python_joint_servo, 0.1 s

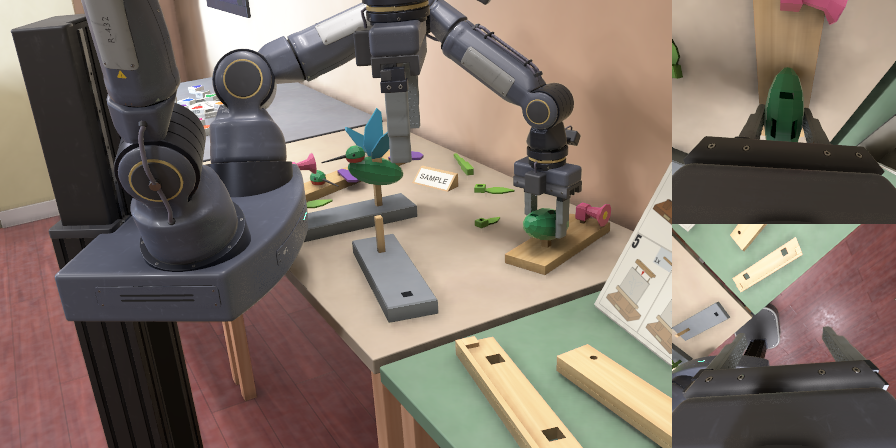R joints -10 6 -16 91 -18 82 -4, 406 -331 400, 0 0 -100, 0 -100 0, 110. L joints 14 67 24 69 -52 58 -99, 592 184 58, -1 0 -100, 78 -63 -1, 51. Torso joints 579. Base. Camera 490 -1111 633, -20 90 -39, 98 17 -10
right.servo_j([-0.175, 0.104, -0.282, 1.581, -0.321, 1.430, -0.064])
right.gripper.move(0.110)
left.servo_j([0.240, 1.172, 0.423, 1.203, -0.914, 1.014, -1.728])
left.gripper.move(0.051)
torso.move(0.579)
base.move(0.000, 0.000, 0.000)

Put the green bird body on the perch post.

left.servo_j([0.238, 1.174, 0.423, 1.199, -0.912, 1.019, -1.729])
left.gripper.move(0.040)
